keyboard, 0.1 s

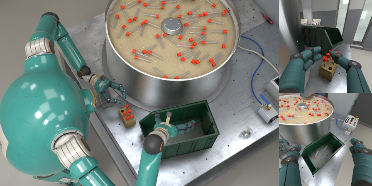R 205 1417 695, 42 57 70, 90 -15 -41, 126, tips 0 -75 146, 12 74 147, -12 74 147. L -15 1696 941, 81 8 -58, -58 0 -82, 22, tips 0 20 146, 12 -19 146, -12 -19 147. Base. Camera 2522, 4 87 50, 100 -4 0

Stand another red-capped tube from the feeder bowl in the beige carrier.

L> a8 r14 w2 i2 e4 l2
